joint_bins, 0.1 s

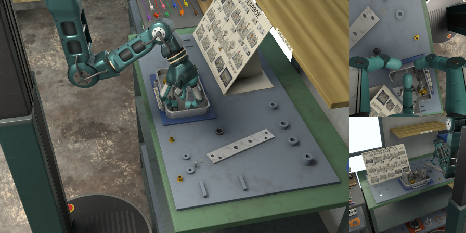R joints 10 -3 129 -23 -93 -150, 372 -93 1015, 0 2 -100, -67 74 1, 27, tips 0 -22 136, 19 11 137, -19 11 136. Torso joints 829. Base. Camera 151 -1169 1941, 14 73 -66, 98 -19 -1

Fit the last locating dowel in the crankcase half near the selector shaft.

144 132 120 135 135 119 46 128 128 128 128 128 128 128 128 128 128 128 128 128
